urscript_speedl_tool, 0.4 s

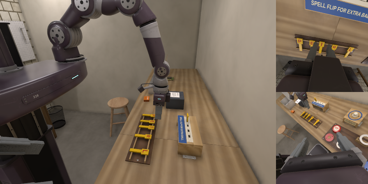R -202 225 187, 58 62 53, 59 12 -80, 94. L 78 381 584, -6 100 1, -23 0 -97, 34. Base. Camera 481, -2 40 91, 100 6 0

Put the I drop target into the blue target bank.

speedl(in_tool([0.000, 0.001, 0.000, 0.00, 0.00, 0.00]), a=5) # right
rq_move(0) # right
speedl(in_tool([-0.041, 0.006, 0.048, 0.01, -0.67, 0.00]), a=5) # left
rq_move(163) # left
set_base([0.000, 0.000, 0.000])
